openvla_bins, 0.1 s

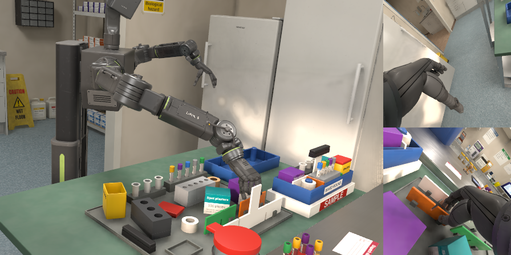R 168 205 1165, -1 98 20, 73 15 -67, 19, tips 13 23 105, 20 55 106, 5 56 105, -8 34 56, -18 32 50. L 65 -215 2015, -9 96 26, -100 -9 -1, 81, tips 13 10 103, 18 -89 104, 3 -90 105, -11 -90 102, -24 -88 86. Base. Camera 552, 9 -96 -27

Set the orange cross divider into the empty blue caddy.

127 130 128 128 128 128 31 128 129 128 128 127 128 128 127 128 128 128 128 128 128 128 128 128 128 128 128 128 255 128 128 128 128 128 128 128 128 128 128 128 128 128 128 128 128 128 128
